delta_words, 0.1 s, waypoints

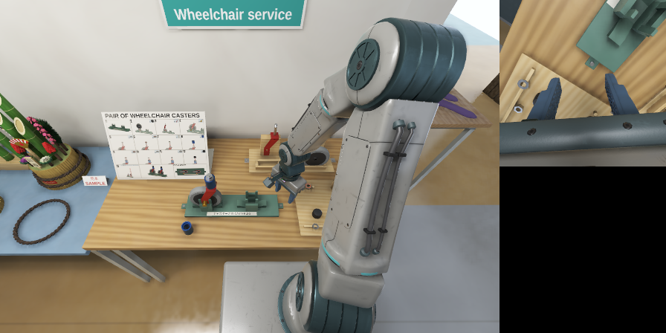R 125 667 412, 0 100 0, -65 0 76, 53. Base. Head 0 51. Camera 799, 0 78 63, 100 0 0

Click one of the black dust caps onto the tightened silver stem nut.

R right 114 down 53 near 12 ccw 28 B500500500 E499500
